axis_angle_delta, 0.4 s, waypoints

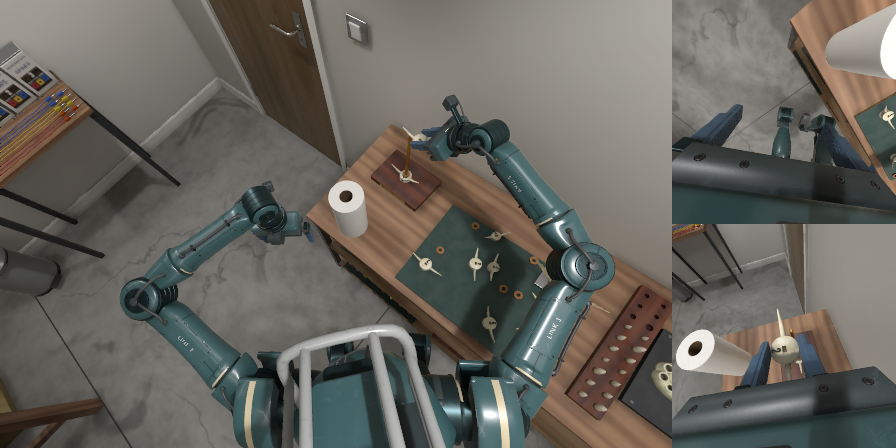R 670 -137 296, 50 56 -66, 74 -67 -1, 37. L 418 214 252, 0 0 -100, 0 -100 0, 110. Base. Camera 146 -31 1032, 36 14 -92, 3 -99 -14

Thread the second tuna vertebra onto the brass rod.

right position: 3.5 2.0 -0.8; rotation: -0.78 -0.24 -0.57 0.9; gripper: 3.3
left position: 0.0 0.0 0.0
base: 0.0 0.0 0.0
